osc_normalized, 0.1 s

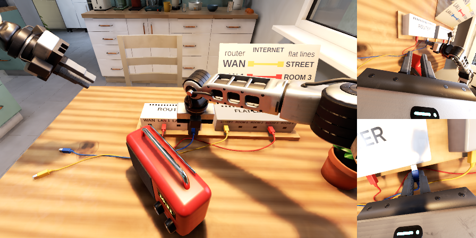R 549 -8 808, 17 1 -98, 5 -100 0, 14. L 510 289 1012, 27 -63 -73, -10 -77 63, 22. Base. Camera 124 7 1227, 76 7 -65, 9 -100 0

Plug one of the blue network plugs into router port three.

[0.019, -0.001, 0.003, 0.000, 0.000, 0.000, 1.00, 0.000, 0.000, 0.000, 0.000, 0.000, 0.000, 0.60, 0.000, 0.000, 0.000]
